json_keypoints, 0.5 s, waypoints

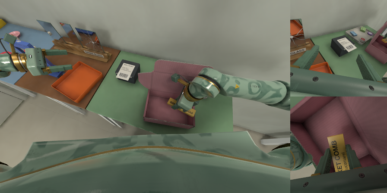R 315 -160 106, 8 19 -98, 85 -53 -3, 33. L 502 329 225, 42 -84 -35, -89 -45 0, 90. Base. Camera 134 -3 576, 43 -2 -90, -5 -100 0
{"right": {"points": [305.4, -182.6, 223.0, 292.7, -145.7, 106.4, 338.1, -174.0, 104.8]}, "left": {"points": [451.5, 429.0, 267.1, 453.1, 303.8, 225.3, 551.3, 353.3, 225.6]}, "base": [0.0, 0.0, 0.000]}

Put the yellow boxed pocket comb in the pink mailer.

{"right": {"points": [316.8, -130.2, 218.3, 307.1, -95.7, 101.0, 349.9, -123.7, 100.4]}, "left": {"points": [451.2, 429.0, 267.0, 452.8, 303.7, 225.4, 551.0, 353.2, 225.6]}, "base": [0.0, 0.1, 0.000]}
